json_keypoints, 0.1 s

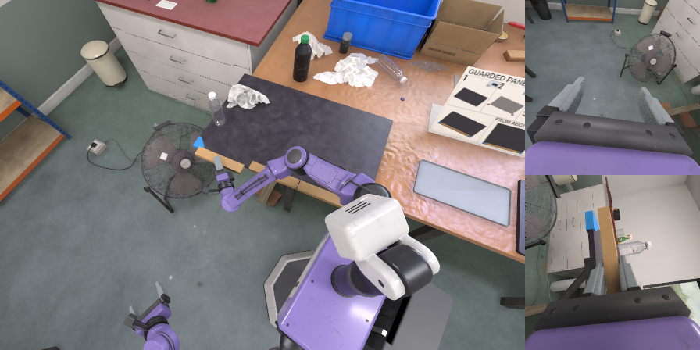R 680 -185 874, 82 -58 0, 0 0 100, 25. L 518 377 905, 82 -13 -56, -16 -99 0, 94. Base. Camera 171 122 1823, 28 -34 -90, -82 -58 -4
{"right": {"points": [582.1, -115.7, 873.3, 680.3, -184.8, 851.4, 680.1, -184.7, 896.3]}, "left": {"points": [419.6, 393.6, 972.2, 508.6, 321.2, 905.2, 527.3, 433.7, 905.4]}, "base": [0.0, 0.0, 0.000]}

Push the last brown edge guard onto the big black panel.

{"right": {"points": [581.0, -115.5, 836.7, 679.4, -184.2, 826.8, 679.4, -184.2, 846.8]}, "left": {"points": [419.3, 393.7, 972.3, 508.3, 321.2, 905.4, 527.0, 433.7, 905.6]}}
